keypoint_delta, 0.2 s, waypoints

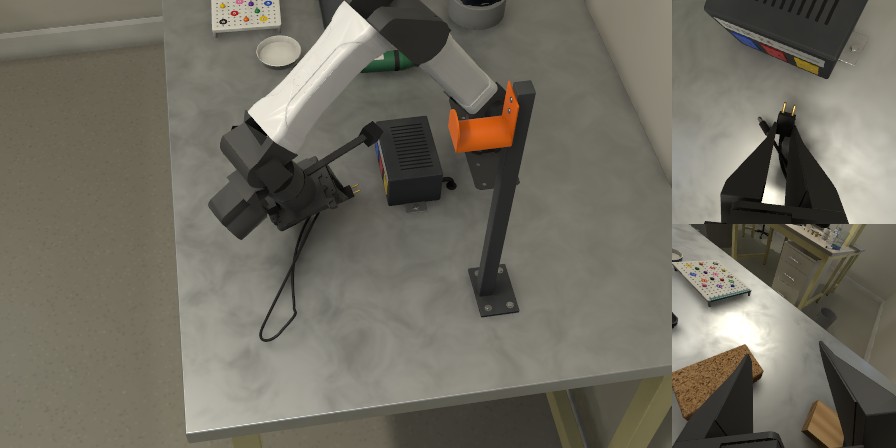R -110 1000 1638, -72 35 -59, -68 -50 54, 75. L -11 1087 879, 24 88 41, 37 30 -88, 17. Camera 1118, -1 80 60, 100 2 0

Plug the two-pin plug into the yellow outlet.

L497499512507498491521506476
